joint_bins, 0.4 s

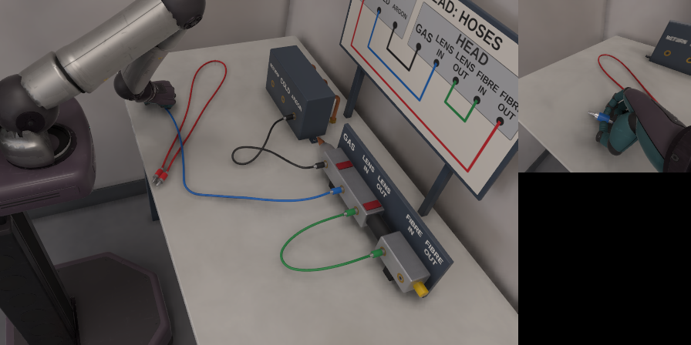R joints -6 63 38 126 14 -47 -5, 356 336 0, -11 46 -88, 97 24 0, 3, tips 18 33 106, 19 59 108, 6 43 67, -10 40 60, -21 40 54. Torso joints 745. Base. Camera 190 -749 874, 31 60 -74, 93 -36 9

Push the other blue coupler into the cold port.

127 120 131 130 134 132 128 0 128 128 128 129 128 129 128 129 126 128 129 127 128 129 126 128 128 128 128
